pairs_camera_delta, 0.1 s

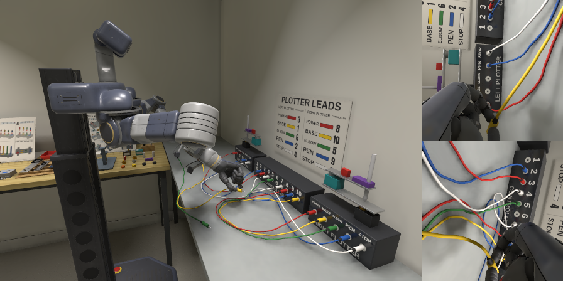R 107 193 807, 51 78 -36, 60 -2 80, 1, tips 18 35 106, 19 58 108, 6 45 62, -10 43 55, -22 41 51. L -28 79 1260, 36 50 79, -92 6 38, 1, tips 17 -35 106, 19 -58 108, 7 -46 62, -11 -43 56, -22 -41 51. Base. Camera 486, -1 -96 -27

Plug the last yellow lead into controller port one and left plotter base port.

R: position x=+7 y=-14 z=+47 rotation rx=+0.3 ry=-6.9 rz=+0.6 grip=-1 thumb thumb_x=+1 thumb_y=+8 thumb_z=-5 index index_x=+1 index_y=-9 index_z=-5 middle middle_x=+0 middle_y=+0 middle_z=+0 ring ring_x=+0 ring_y=+0 ring_z=+0 little little_x=+0 little_y=+0 little_z=+1 | L: position x=+24 y=-2 z=+1 rotation rx=-0.5 ry=+7.9 rz=+2.2 grip=-1 thumb thumb_x=+2 thumb_y=-19 thumb_z=-12 index index_x=+4 index_y=+18 index_z=-13 middle middle_x=+0 middle_y=+0 middle_z=+0 ring ring_x=+0 ring_y=+0 ring_z=+0 little little_x=+0 little_y=+0 little_z=+0 | base forward=+0 left=+0 turn_left=+0.0
